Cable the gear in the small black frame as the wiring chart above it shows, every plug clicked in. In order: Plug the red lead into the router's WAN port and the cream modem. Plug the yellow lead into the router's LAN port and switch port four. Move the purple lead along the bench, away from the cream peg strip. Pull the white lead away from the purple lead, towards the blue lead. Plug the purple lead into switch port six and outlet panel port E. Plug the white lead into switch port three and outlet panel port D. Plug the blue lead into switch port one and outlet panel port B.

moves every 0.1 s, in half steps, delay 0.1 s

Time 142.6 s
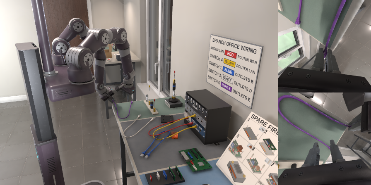C522 R473665624488593536423468555032e467548580 L446680647534577555419554475012e429567616

R515498537500470479500 L498498499501500498500
R515496537500474479500 L497496497501500498500
R513496530501480483500 L497498497501500498500
R508496523502484487500 L498498499501500498500
R508496521501488489500 L499498498501500498500
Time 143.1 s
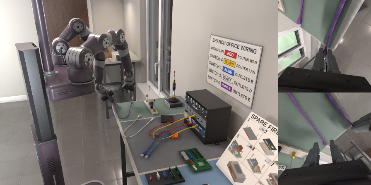C522 R476665634495594534407483533032e464550585 L446680647537575555421556476012e428567616

R507496519502488491500 L499498498501500498500
R509494518503488489500 L499498498501500498500
R507494519503488489500
R507494519501490489500 L499496498501500498500
R507494519501490489500
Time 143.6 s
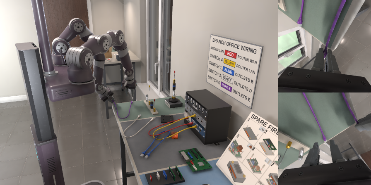C522 R478664641501594535402493520032e462552587 L446680647538574556422558477012e428568616

R507494519504490491500
R506494515502490491500
R505496509 L497498497
R501496502501498498500
hold
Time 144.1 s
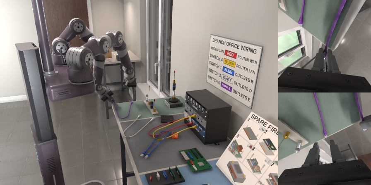C522 R480663645505593536401500513032e461553588 L446680647539573556422559477012e428568615

L499498498
R499502498
R498520501
R496538501
R495550504
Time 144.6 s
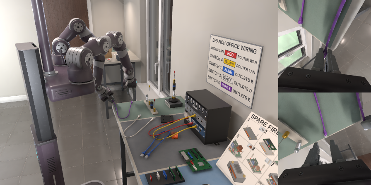C522 R480665645505593536401500513032e461555588 L445680647539573556422559477012e428568615

R495554504
R497548503
R497534503
R499518502
hold
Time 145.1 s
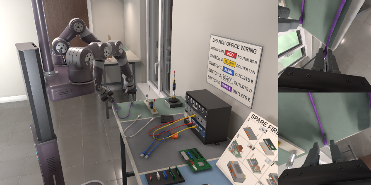C522 R479678647505593536401500513032e460568589 L446680647539573556422559477012e428568615

R499498498
hold
hold
R499502498
R500506500
R498508501
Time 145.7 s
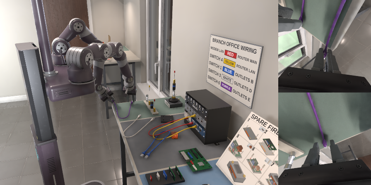C522 R479680647505593536401500513032e460569589 L446680647539573556422559477012e428568615

R498510501
R498510501
R500508500
R500508500
R501506502501502502500
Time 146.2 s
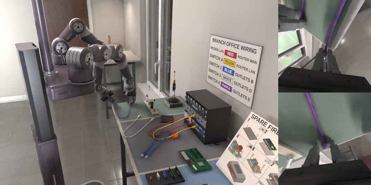C522 R479683648505593536401500513032e460573589 L446680647539573556422559477012e428568615

R501504504
R501502504
R501502504
R499504504
R501504504
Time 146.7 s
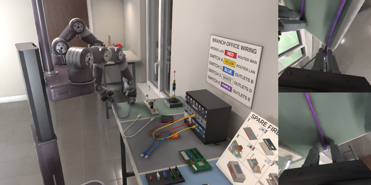C522 R480684650504593536401499513032e460576588 L446680647539573556422559477012e428568615

R499498498
hold
hold
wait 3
R499496498
hold
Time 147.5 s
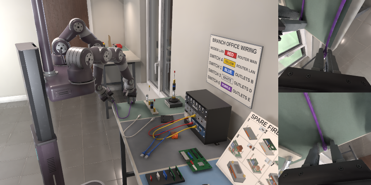C522 R479684650504593536401499513032e460577588 L446680647539573556422559477012e428568615

R499496498500500500468
hold
hold
hold
R499496498
R499486498
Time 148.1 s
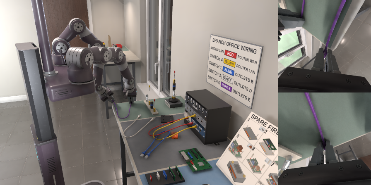C522 R480684650504593536401499513012e460577588 L446680647539573556422559477012e428568615

R499478498
R499482496
hold
hold
hold
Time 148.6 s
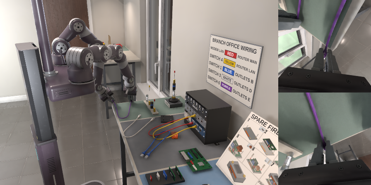C522 R480681650504593536401499513012e460573589 L445680647539573556422559477012e428568615

Re500502500 L499470498e509474504
Re502502499 L499440498e509444504
R497498497e502502499 L499414498e500418500
R497494497 L499400498
R499470498 L499392498
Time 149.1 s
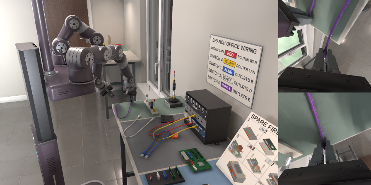C522 R479681650504593536401499513012e460574589 L445666647539574555422558477012e429557616

R499442498 L500388500
R499418498 L499390498
R499400498 L501392498502502501500
R499392496 L507398494504510505500
R496390495500500500500 L512410492505520509500
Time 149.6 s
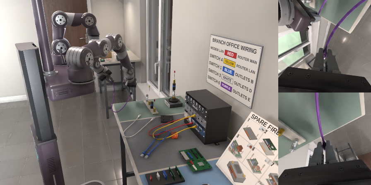C522 R480662650505593537401499513012e460557589 L446637647539573555421558479012e420529613

R499392496 L516444489508528512500
R499392496 L519474486509532516500
R497398490499500504500 L521492486509532516500
R493406483503504510500 L521496486508532514500
R487436470507508519500 L518496484508532514500
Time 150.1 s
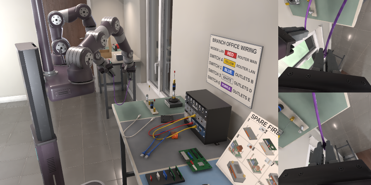C522 R479634649503593538401498514012e458533583 L451627644543575549412548505012e414516611

R484466459512512528500 L517496485509534516500
R491480455516518527500 L518496484509534516500
R504480455521522521500 L518498484508532514500
R517478451520526513500 L517498485506532515500
R529480448519530507500 L517498487506532515500
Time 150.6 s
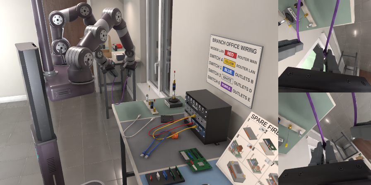C522 R478625639492586551407475527012e461521574 L456627641546578541412533535012e415514611

R537484442515532500500 L517496487508532514500
R544488436509534495500 L517496485509532516500
R547492424504536491500 L517496485509534516500
R547498416499536490500 L517498485508534514500
R543502409495534489500 L515498487508532514500
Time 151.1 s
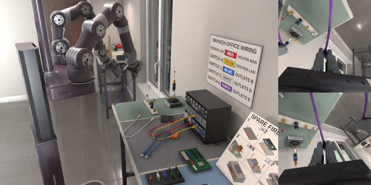C522 R490622621512580559419474552012e465514564 L461627638546583533424517563012e417512611

R537506404488532489500 L515498487508532514500
R530508402485532490500 L515498487506532515500
R523510404483530492500e503488481 L513498488506530515500e502498501
R513508420486522494500 L510498491505524511500
R507506438488516495500 L506498492504516507500
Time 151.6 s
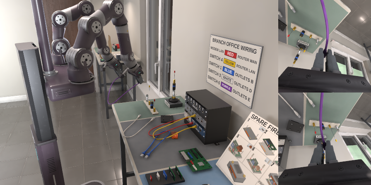C522 R499624596533583544435487575012e465511555 L465627635542587526444503583012e418511611

R502506449489514497500 L503498495503508503500
R499504452489512499500
R499504452489512499500
R499504452489510499500 L498498499500500500500
R498504457491510498500
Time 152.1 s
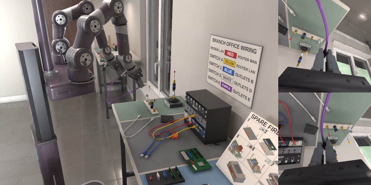C522 R500626582540586531444495583012e465509553 L466627634542587525449500586012e419511611

R497504461491510498500
R497502476
hold
hold
hold
hold
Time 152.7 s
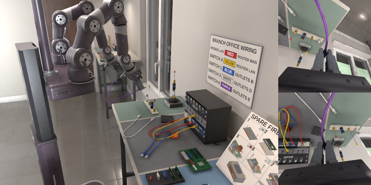C522 R500627576542587525448500586012e466509551 L466627634542587525449500586012e419511611

hold
R498498501
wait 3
B501497500
B505489500
B510478499
B514467498
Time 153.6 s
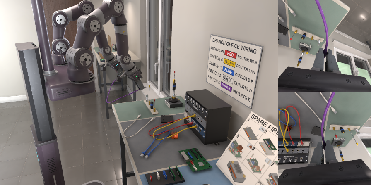C522 R501627576542587525448500586012e467509550 L467627633542587525449500586012e421511610

B518457498
B522449498
B525444497
B526441497
B525441497
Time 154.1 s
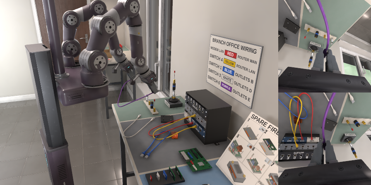C522 R523627559542587525449500586012e489509534 L489627617542587524450500586012e443511595

B524444498
B522449498
B520456498
B516464498
B511474498
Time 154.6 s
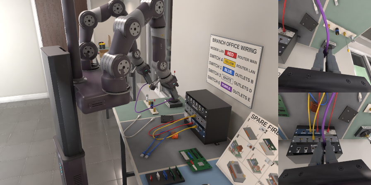C522 R549627539542587525450500587012e514509515 L516627597542588524450500587012e468511576

B505487499
hold
hold
hold
hold
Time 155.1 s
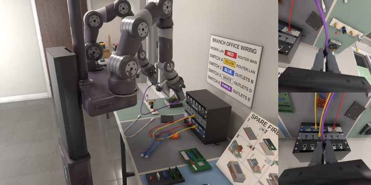C522 R554627534542587524450500587012e519509511 L521627593542587524450500587012e474511571

hold
hold
hold
hold
hold
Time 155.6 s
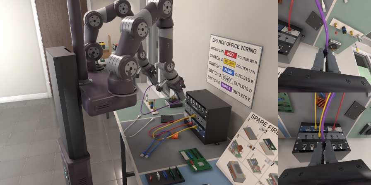C522 R555627534542587524450500587012e520509510 L522627593542588524451500587012e474511571

hold
hold
R504498470500504500500e497498476 L513498471500502500500
R508494440499508502500e504494455 L527498442501506502500
R513492413499510502500e515488444 L539498418499508502500e515500479
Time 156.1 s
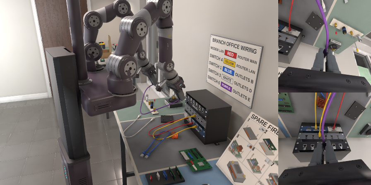C522 R555627532543587524451500587012e520509509 L523627591542587524451500587012e475511570

R517492398499512502500 L546498404499510502500
R516492389499514502500 L550500397499510502500
R518492389497514503500 L552498396498510501500
R518492389497516505500 L552498396496510501500
R515492392497516503500 L550498397496510501500
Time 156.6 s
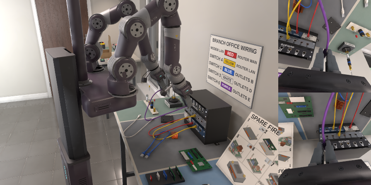C522 R560625506542589519461499592012e524506490 L535627567542589520458499591012e484512556

R515490392497514503500 L550496397498512501500
R515490398497512503500 L550496398498512501500
R512492418497510503500 L552496398499510502500
R508494442496508501500 L552498398499510502500
R504496472498506501500 L549506403496510501500
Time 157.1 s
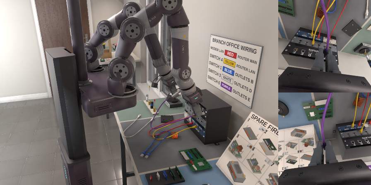C522 R565623479541590513471499596012e525504472 L549627539541590516466499594012e492515540

L547518408496510501500
L539542426498508501500
R496498501 L531562448498506499500
L523562471498504499500
L520552488
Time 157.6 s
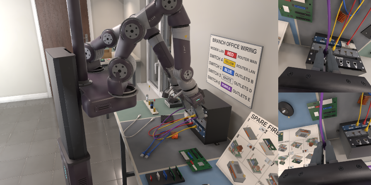C522 R566623475541591511474500597012e525504470 L561636518540591512472500596012e498529528

L519542501499502498500
L519540507
L517538508
L514532506
L507518504
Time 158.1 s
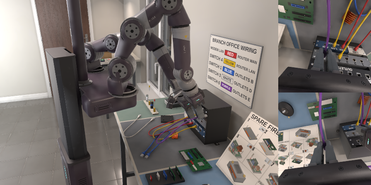C522 R566623475541591511474500597012e525504470 L566649516540591511474500597012e503542527

hold
hold
hold
hold
hold
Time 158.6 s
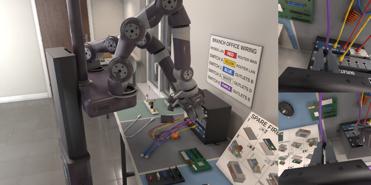C522 R566623475541591511474500597012e525504470 L567651517540591511474500597012e504544527

R497498503 L497498503
L495498504
hold
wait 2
L501504504503504495500
L504508505502508493500
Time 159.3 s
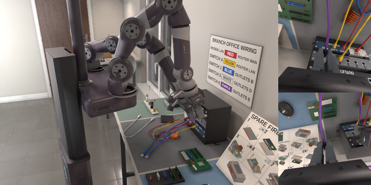C522 R566623475541591511474500597012e525504470 L567651517540591511474500596012e504544527

L505510503502508491500
L505512503503508489500
L504512505503508489500
L503510503502508491500
L505510503502508491500
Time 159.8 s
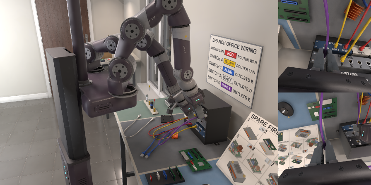C522 R566623475541591511474500597012e525504470 L569655518548587510481499598012e505547527

L505508505502508493500
L510504506501506496500
L512500505
L505498503499500498500
L501498502
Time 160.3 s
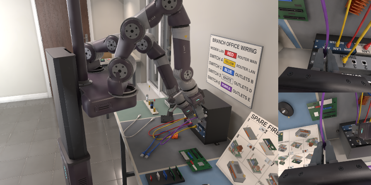C522 R566623475541591511474500597012e525504470 L572657519553584508486499599012e505550528

hold
L496498501
hold
hold
L498498499
hold
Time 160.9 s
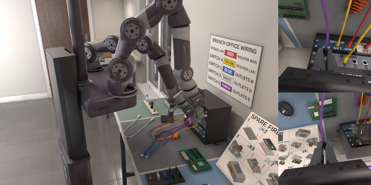C522 R566623475541591511474500597012e525504470 L573657519553584508486499599012e505550528

L498498501
L499500504
L498500507
L498500507
L497500505
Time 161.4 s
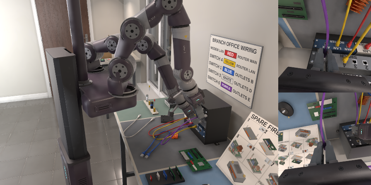C522 R566623475541591511474500597012e525504470 L573657520553584508486499599012e506551529

L497500505
hold
L498496501498494507500
L499494498498488513500
L501492496497484518500
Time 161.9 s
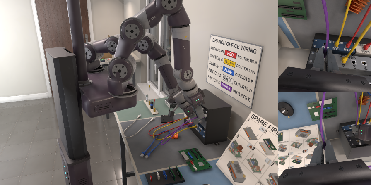C522 R566623475541591511474500597012e525504470 L573657520550586509483499599012e506551529

L500492494497484518500
hold
L498498499499498502500
L498498501
hold
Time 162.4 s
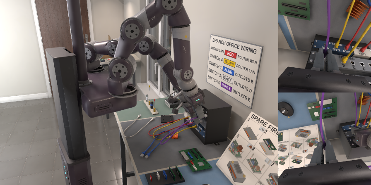C522 R566623475541591511474500597012e525504470 L573656519540591511474499597012e507552529

hold
hold
L501498502
L502498501
L503498503
R499498502 L505498503
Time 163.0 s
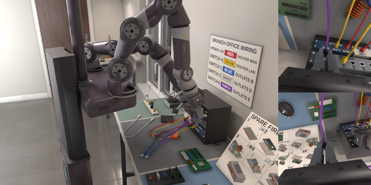C522 R565623475541591511474500597012e525504470 L573656519540591511475499597012e507552529

hold
hold
L507498504
hold
hold
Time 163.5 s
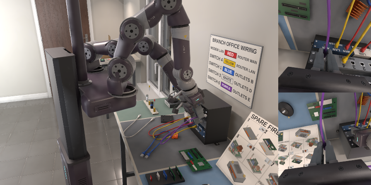C522 R565623475541591511474500597012e525504470 L573656519540591511475499597012e507553529

hold
hold
L499498502
L498498501501502496500
L498498501500502494500
L498496501500504494500
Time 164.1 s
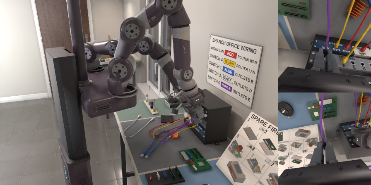C522 R566623475541591511474500597012e525504470 L573657519541590511475499597012e507552529

L499496502501504496500
L498498501501504496500
L500498500500504494500
L500498500502504493500
L501496502502504493500
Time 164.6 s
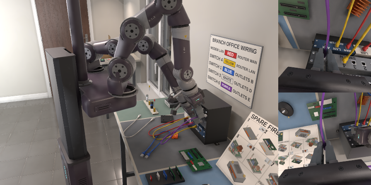C522 R566623475541591511474500597012e525504470 L573657519546588510479500598012e507551529

L500496500500504494500
L500496500501504496500
L500496500501506496500
L501496502500506494500
L500496500500504494500
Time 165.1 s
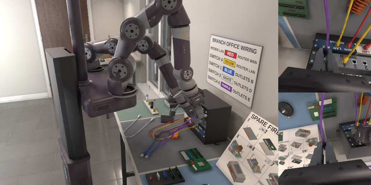C522 R566623475541591511474500597012e525504470 L574657519550586509483500599012e506551528

L500496500502504493500
L500496500502504493500
hold
hold
hold
